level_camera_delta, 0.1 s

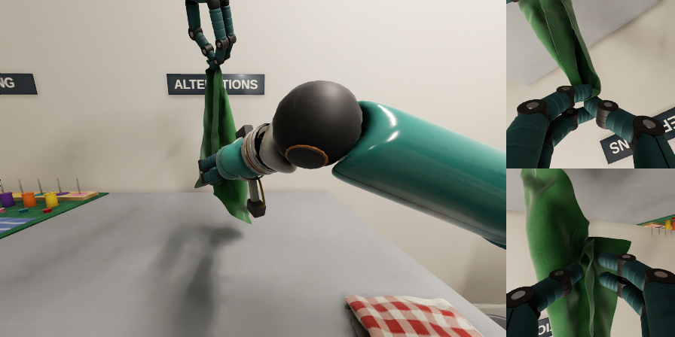R -64 77 337, -50 36 79, -84 0 -54, 15, tips 0 -16 145, 12 16 146, -12 16 146. L -79 -149 382, 0 73 68, -83 -38 41, 0, tips 0 2 142, 12 -6 146, -12 -1 144. Base. Head 0 12. Camera 1020, 0 20 98, 100 0 0

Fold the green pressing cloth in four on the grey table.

R494504507500500500503t500497500i500501500m500501501 L500500500t500482489i500519491m500513494 B500500500 E500501
